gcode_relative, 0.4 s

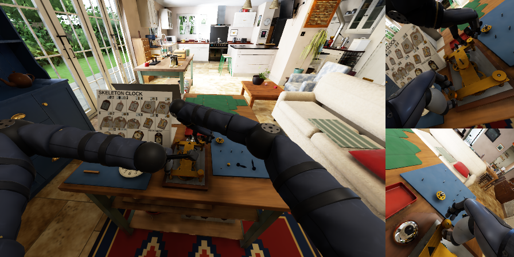R 610 -11 85, 0 0 -100, 19 -98 0, 28, tips 15 25 124, 24 68 125, 6 69 125, -10 40 66, -22 39 59. L 439 118 85, 0 0 -100, -99 -16 0, 16, tips 14 -31 124, 24 -63 125, 5 -62 124, -10 -43 56, -22 -42 51. Base. Camera 137 6 514, 80 5 -60, 6 -100 0

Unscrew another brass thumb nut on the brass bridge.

T1 G91 G1 X0.3 Y0.9 Z-0.3 A0.0 B0.0 C0.0 S19.9
T1 M100 (thumb) 0.4 3.5 0.0
T1 M100 (index) 0.0 -4.6 0.0
T1 M100 (middle) 0.0 -4.1 0.0
T2 G91 G1 X0.0 Y0.0 Z0.0 A0.1 B0.1 C0.3 S2.9
T2 M100 (thumb) -3.6 15.5 5.5
T2 M100 (index) 1.3 -7.9 2.8
T2 M100 (middle) 0.1 -5.3 2.0
